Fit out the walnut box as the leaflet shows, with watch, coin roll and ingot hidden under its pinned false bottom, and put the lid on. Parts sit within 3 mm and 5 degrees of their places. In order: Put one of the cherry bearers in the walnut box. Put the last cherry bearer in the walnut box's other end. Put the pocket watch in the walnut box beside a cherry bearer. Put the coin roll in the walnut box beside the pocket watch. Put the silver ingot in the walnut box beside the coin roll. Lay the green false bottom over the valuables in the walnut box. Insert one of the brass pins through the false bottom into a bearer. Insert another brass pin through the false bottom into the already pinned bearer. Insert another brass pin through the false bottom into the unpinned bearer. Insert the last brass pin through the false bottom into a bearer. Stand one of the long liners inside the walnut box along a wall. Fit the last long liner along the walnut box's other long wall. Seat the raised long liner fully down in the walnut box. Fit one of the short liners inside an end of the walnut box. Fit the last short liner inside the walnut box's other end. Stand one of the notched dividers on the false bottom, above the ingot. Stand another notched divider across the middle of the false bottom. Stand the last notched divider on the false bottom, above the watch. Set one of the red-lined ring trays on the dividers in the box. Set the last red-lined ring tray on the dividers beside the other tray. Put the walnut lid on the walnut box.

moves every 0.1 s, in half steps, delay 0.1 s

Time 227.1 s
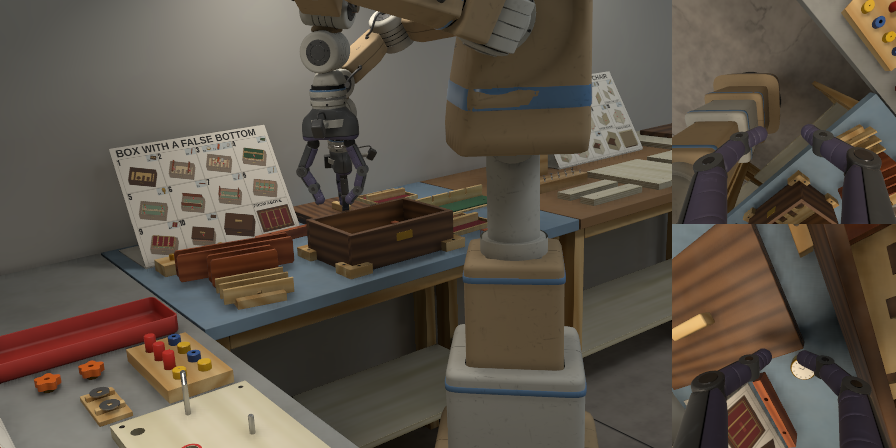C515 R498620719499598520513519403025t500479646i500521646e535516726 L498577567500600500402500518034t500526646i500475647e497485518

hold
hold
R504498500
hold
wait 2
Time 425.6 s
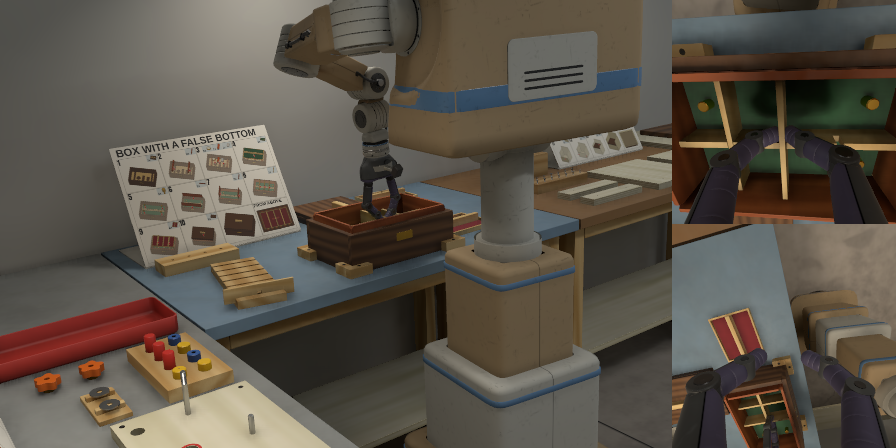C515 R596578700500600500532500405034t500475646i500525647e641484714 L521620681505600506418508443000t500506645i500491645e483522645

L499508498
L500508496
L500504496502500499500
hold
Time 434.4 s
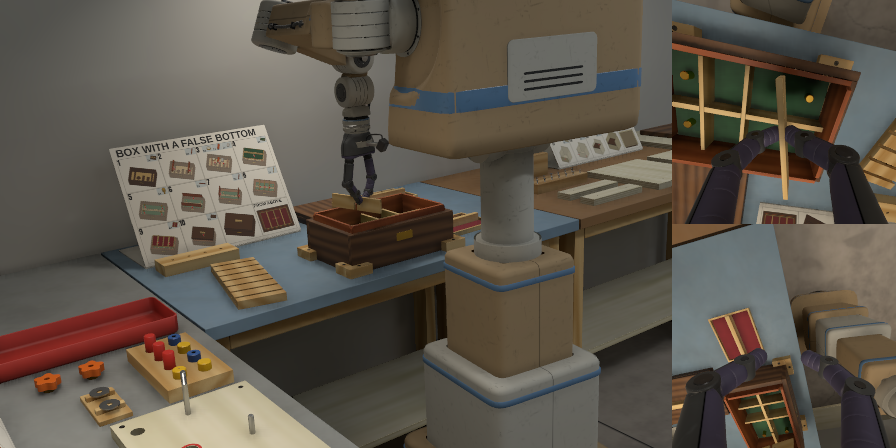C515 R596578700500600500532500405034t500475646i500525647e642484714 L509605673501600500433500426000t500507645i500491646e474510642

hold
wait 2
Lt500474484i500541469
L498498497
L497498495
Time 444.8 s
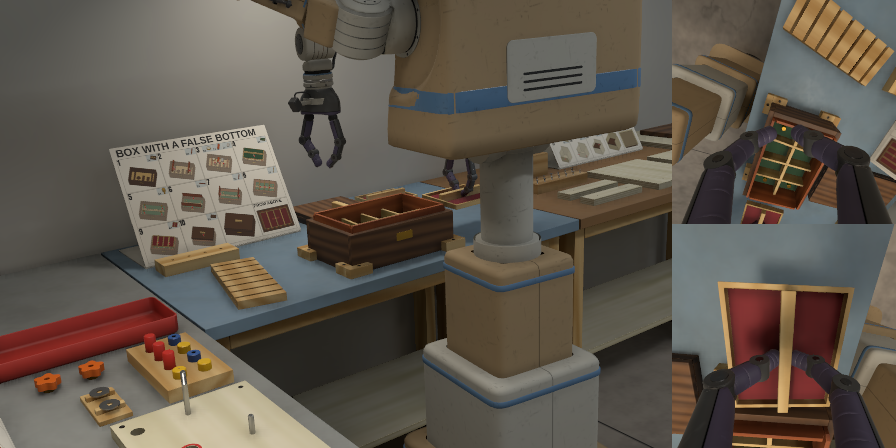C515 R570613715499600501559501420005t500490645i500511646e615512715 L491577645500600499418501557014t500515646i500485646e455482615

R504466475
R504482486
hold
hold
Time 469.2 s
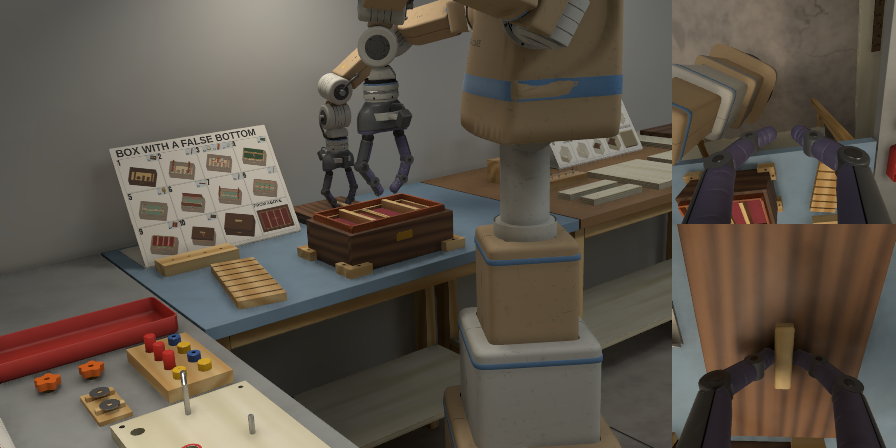C515 R495629757500600500583500556013t500485646i500514646e536521759 L520577579501600500412501453014t500515646i500485646e530483532

R503488498t500531482
R503472498t500530483
R501446497t500529483
R501414497
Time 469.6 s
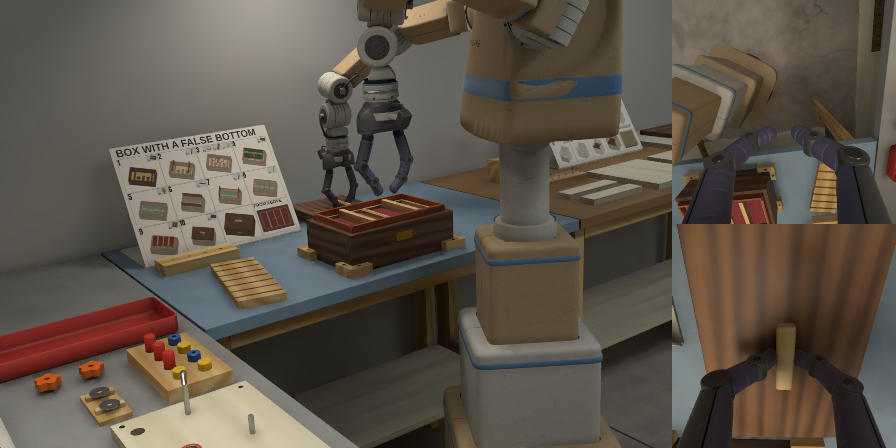C515 R496626757500600500583500556011t500487645i500515646e538518761 L520577579501600500412501453014t500515646i500485646e530483532

R504392491500504500500
R510388481500510500500
R516406459500524500500
R526434428499542498500
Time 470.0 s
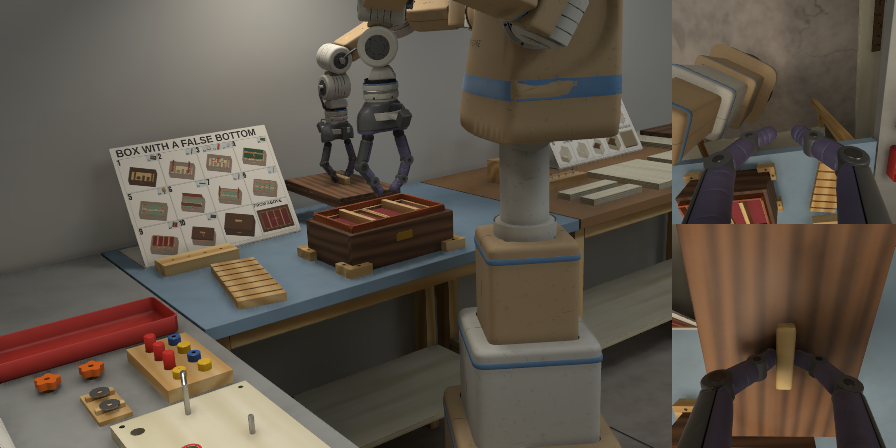C515 R496605754499600500586501551011t500487645i500515646e543507767 L520577579501600500412501453014t500515646i500485646e530483532

R532460406499556498500
R535480395499564498500
R538492393499566498500
R538494393499566498500
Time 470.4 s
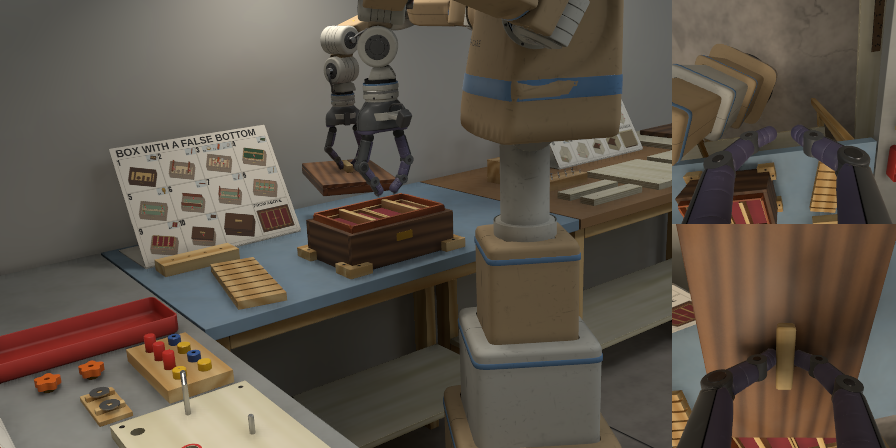C515 R503599734499600500599501510011t500487645i500514646e540507764 L520577579501600500412501453014t500515646i500485646e530483532

R538494393499566498500e452498456
R537492391499566498500e446486441 Le498500501
R538492393497566499500e445490432 Le498504501
R537492396497566499500e448488426
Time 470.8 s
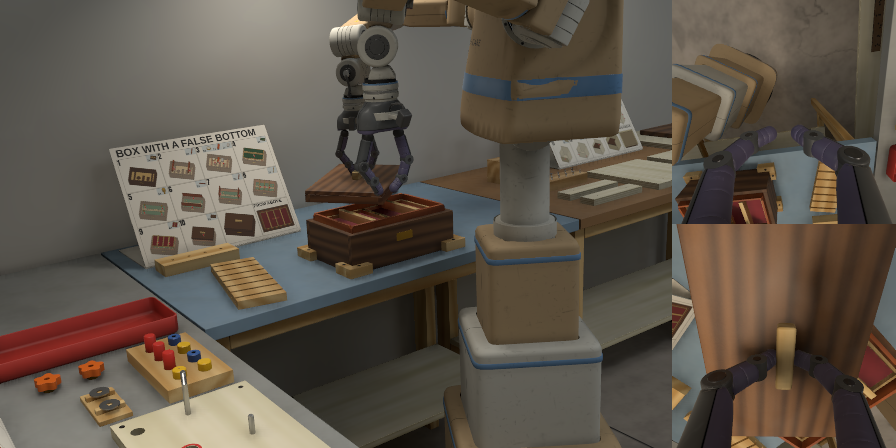C515 R509598714499600501595501468011t500487645i500514646e532506756 L520577579501600500412501453014t500515646i500485646e530482532

R537492396499566498500e448488412
R537492399499564498500e454498411
R530500419499552498500e467508427
R517512453498532501500e482514457
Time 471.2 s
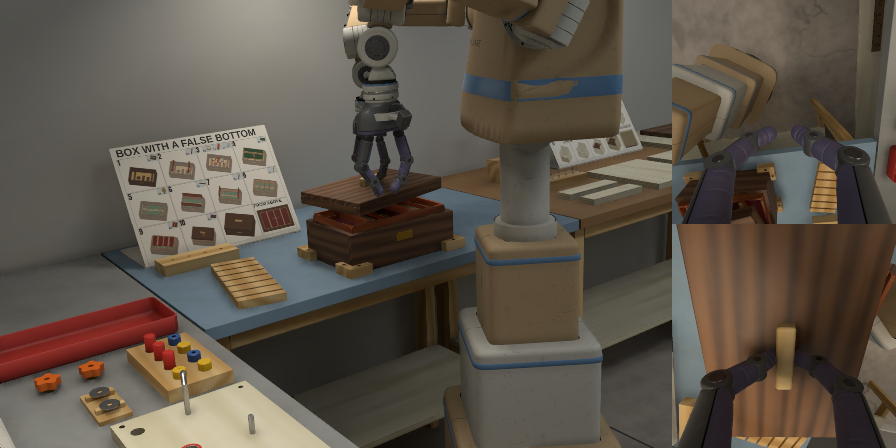C515 R518598689500600501564501424011t500487645i500515646e519505734 L520577579501600500412501453014t500515646i500485646e530483532

R510514481498514501500
hold
hold
hold
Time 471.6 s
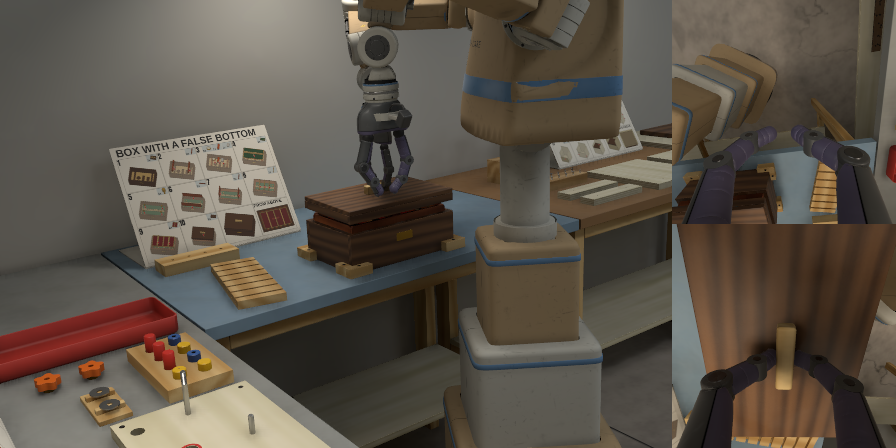C515 R519601684500600500556500417011t500487645i500514646e518507731 L520577579501600500412501453014t500515646i500485646e530483532

hold
hold
hold
R502496503
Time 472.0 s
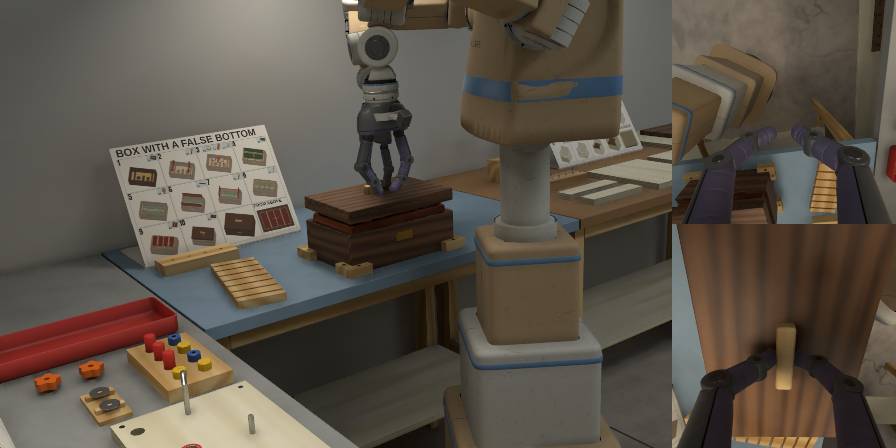C515 R519601684500600500557500417011t500487645i500514646e518507731 L520578579501600500412501453014t500515646i500485646e530483532

hold
hold
hold
R503496501
R502500503499502498500
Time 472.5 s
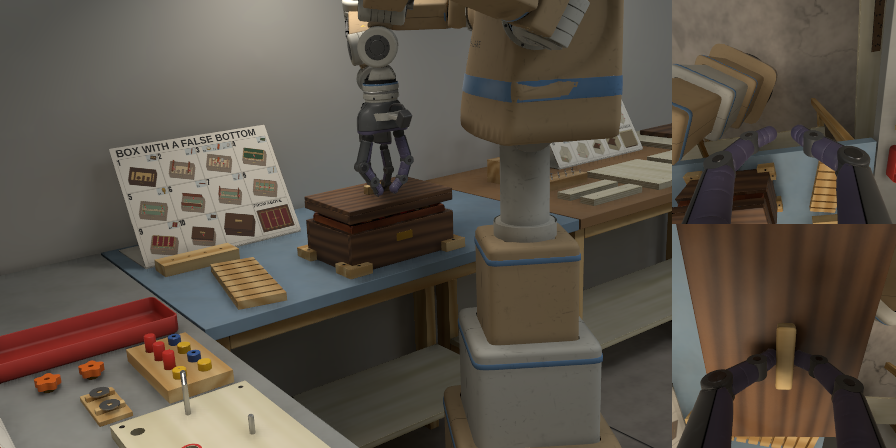C515 R519601685500600500557500417011t500487645i500514646e518507732 L520578579501600500412501453014t500515646i500485646e530483532

R502502503
R501502502497500499500
R503504501
R503506501497500499500
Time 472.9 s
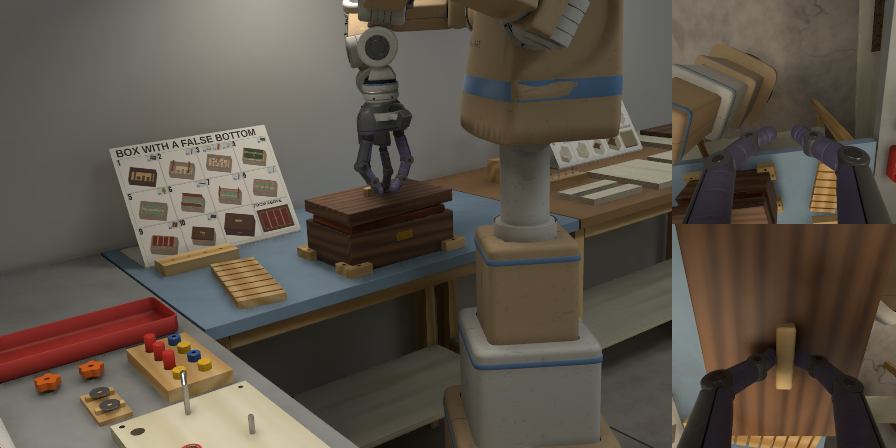C515 R519603685501600499556498417011t500487645i500514646e518509733 L520578579501600500412501453014t500515646i500485646e530483532

R503506501
R503504501500500500500
R502504499
R502504499
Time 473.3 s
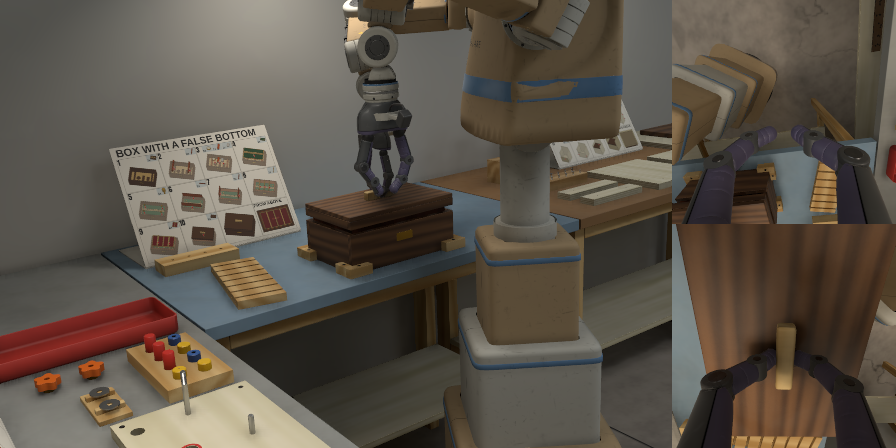C515 R519605685501600498556498417011t500487645i500514646e518510734 L520578579501600500412501453014t500515646i500485646e530483532

R503506501
R503506501
R503506501
R502504499
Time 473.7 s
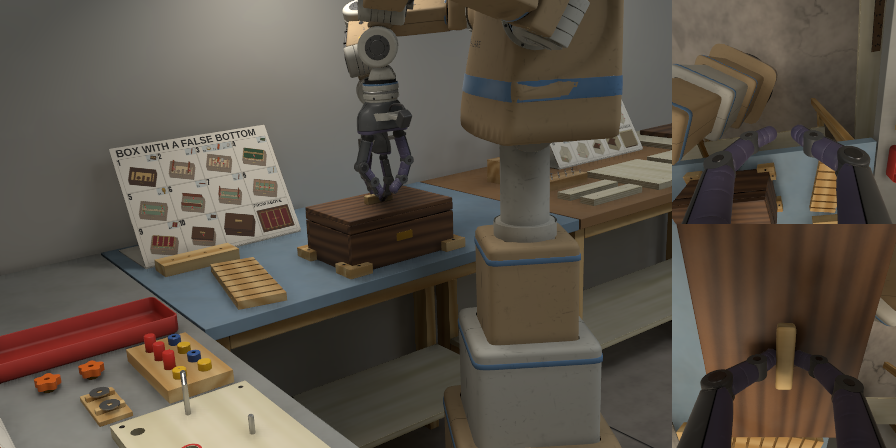C515 R519608685501600498556498417011t500487645i500515646e518512733 L520578579501600500412501453014t500515646i500485646e530483532

R502502499
hold
R502494499
hold
hold
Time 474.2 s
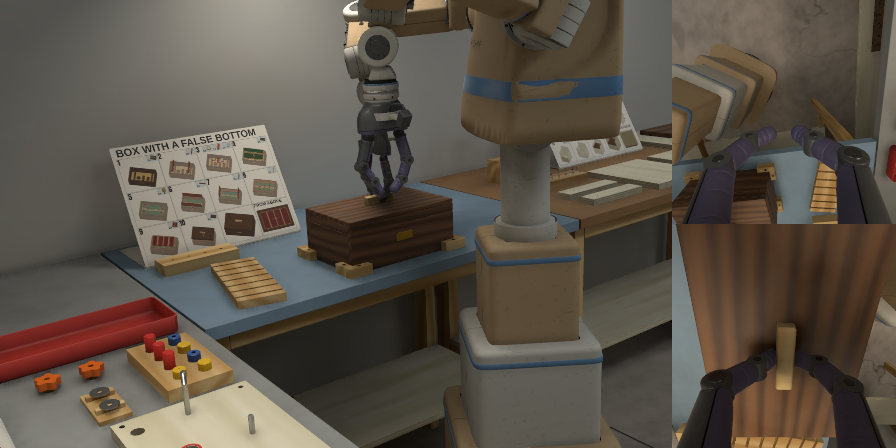C515 R519608685501600498556498417011t500487645i500515646e518512733 L520578579501600500412501453014t500515646i500485646e530483532

R503496501
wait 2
R503498501t500526486i500462476
Rt500512495i500481492
Rt500499500i500500501
Rt500498500i500502500
Rt500496500i500504500
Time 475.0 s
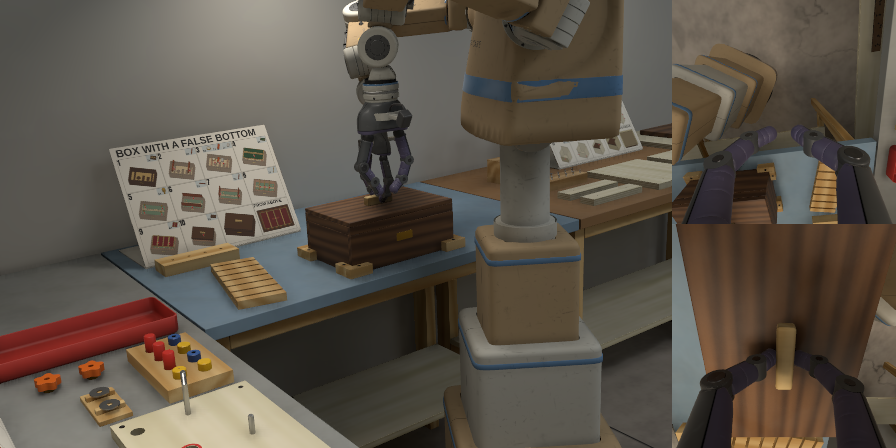C515 R519608685501600498556498417013t500486646i500515647e518512733 L520578579501600500412501453014t500515646i500485646e530483532

Rt500487500i500512499
Rt500474500i500526499
Rt500476500i500524500
Rt500486500i500515500
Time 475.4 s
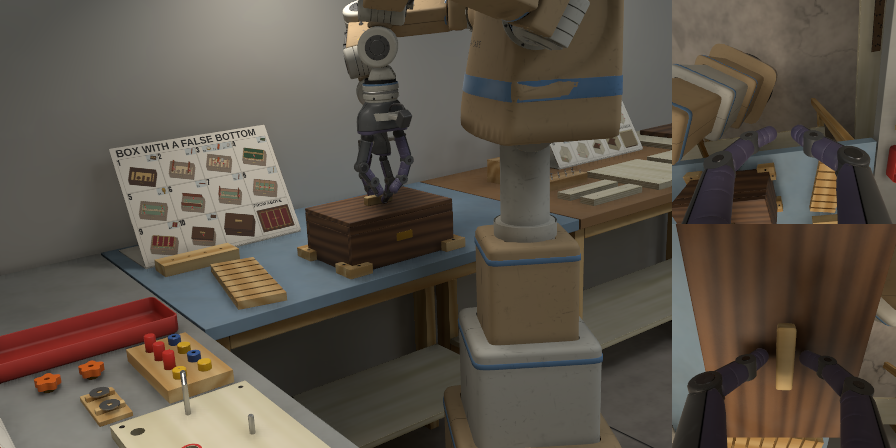C515 R519608685501600498556498417051t500465646i500533646e518512733 L520578579501600500412501453014t500515646i500485646e530483532

hold
hold
R503490501
R503480501
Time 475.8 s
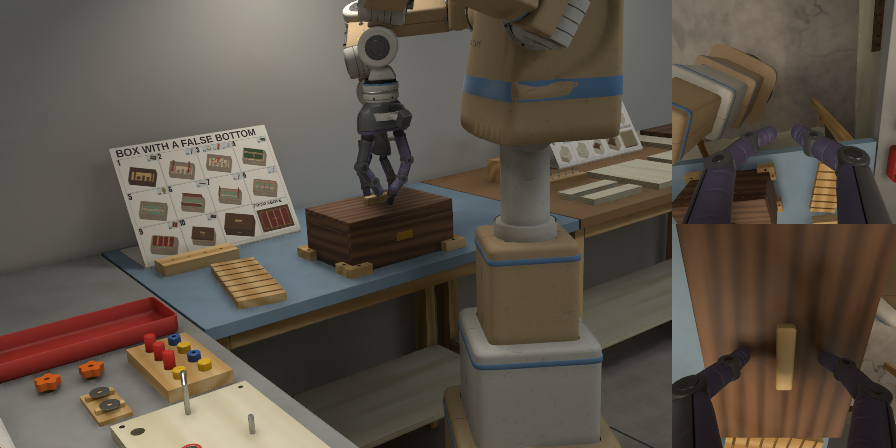C515 R519607685501600498556498417069t500457646i500543646e518512733 L520578579501600500412501453014t500515646i500485646e530483532

R503466501
R503452501
R502436508e506446510
R504420519e515424519
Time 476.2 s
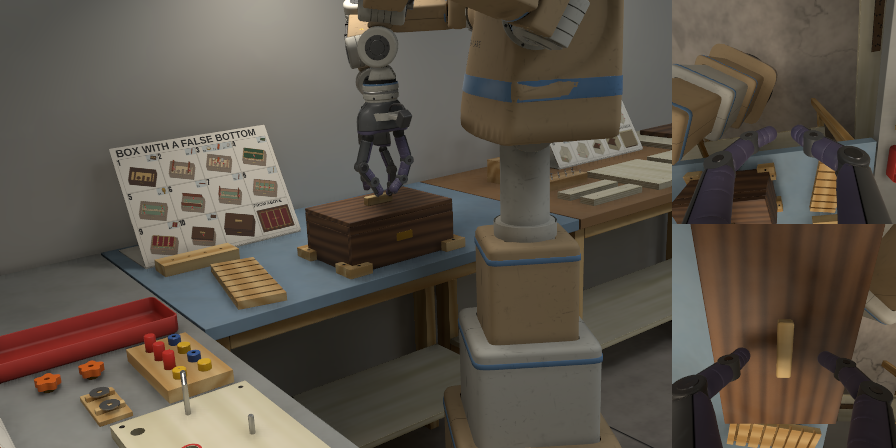C515 R519601685501600498556498417069t500457646i500543646e519508734 L520578579501600500412501453014t500515646i500485646e530483532

R505428525e520434523
R505454525
R504478519
R502492508
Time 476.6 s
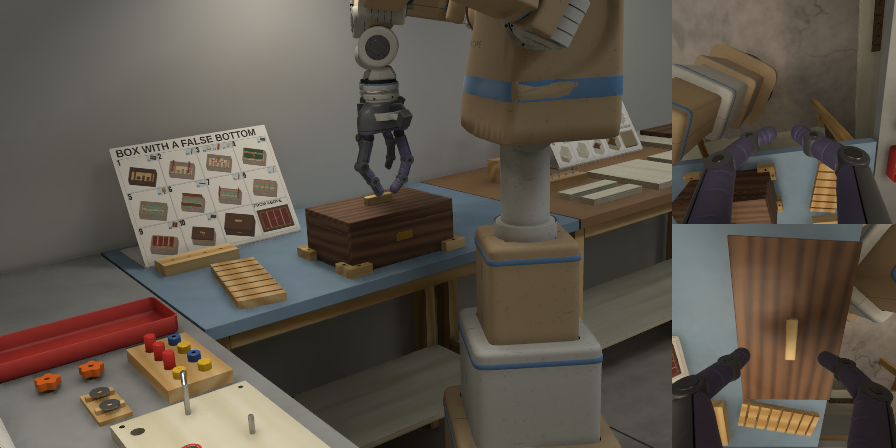C515 R519587690501600498556498417069t500457646i500543646e523495740 L520577579501600500412501453014t500515646i500485646e530483532

R501496502
hold
hold
hold
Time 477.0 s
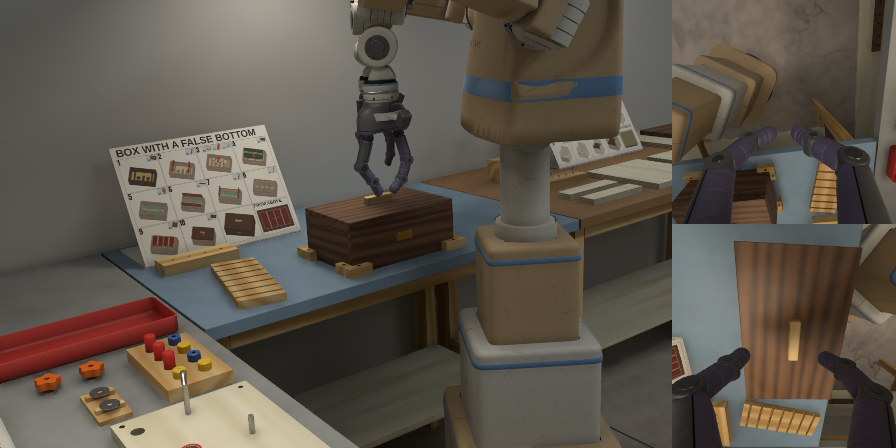C515 R519586691501600498556498417069t500457646i500543646e523494740 L520578579501600500412501453014t500515646i500485646e530483532

hold
hold
hold
hold
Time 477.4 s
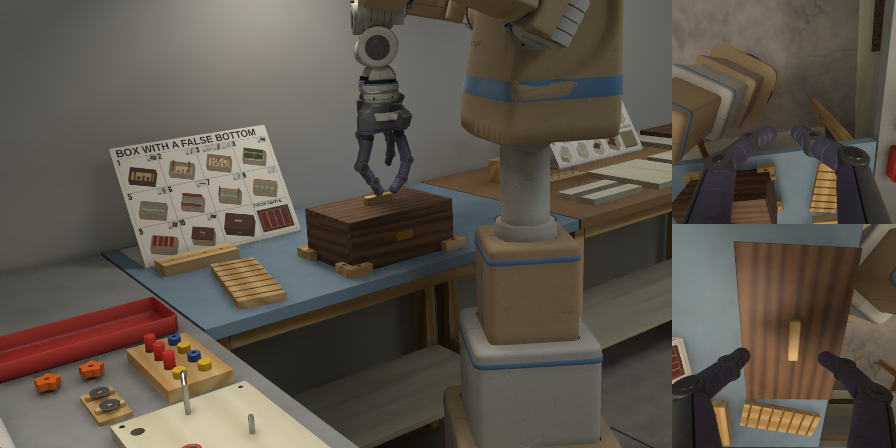C515 R519586691501600498556498417069t500457646i500543646e523494740 L520578579501600500412501453014t500515646i500485646e530483532

hold
hold
hold
hold
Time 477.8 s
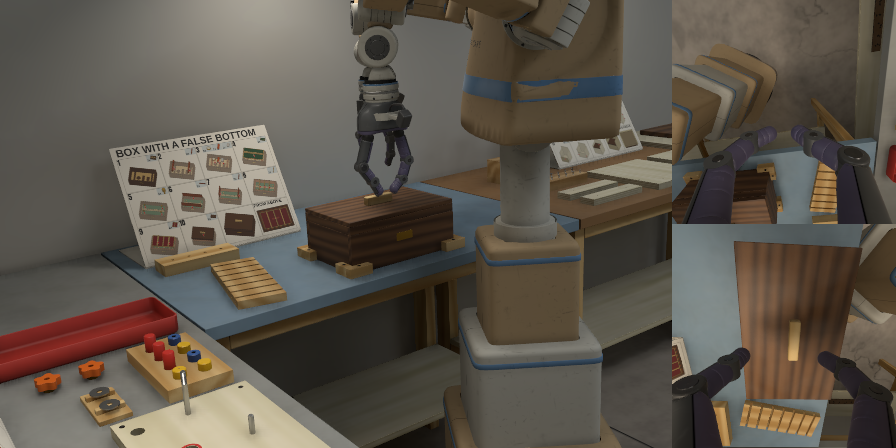C515 R519586691501600498556498417069t500457646i500543646e523495740 L520578579501600500412501453014t500515646i500485646e530483532

done
